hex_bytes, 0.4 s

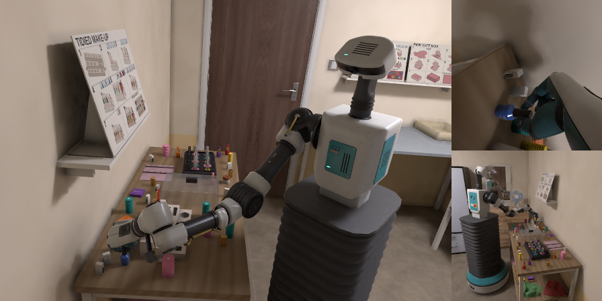R -265 692 792, -10 86 50, -98 0 -20, 3, tips 15 33 125, 16 57 126, 6 44 73, -10 40 65, -22 39 58. Base. Camera 751, 3 39 92, 100 -8 0

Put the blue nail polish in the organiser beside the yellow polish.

6EC6925CB7F78027F4FFF7FF8127F98027F08028008027E08018007DE80380A7E0800800800
